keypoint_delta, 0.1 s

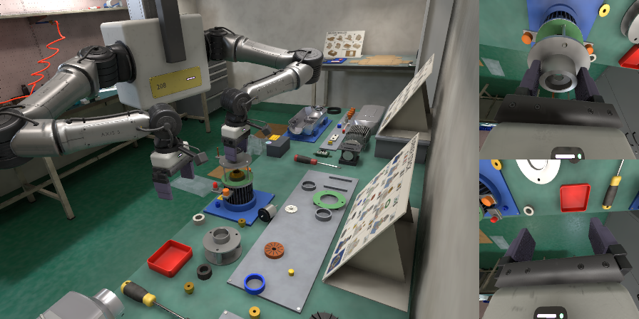R -198 404 686, 0 100 0, -39 0 -92, 94. L -47 433 912, -8 100 5, -51 0 -86, 59. Base. Camera 637, -4 45 89, 100 8 0

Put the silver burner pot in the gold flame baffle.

R500500500 L500505500505500509495500491 B500500500
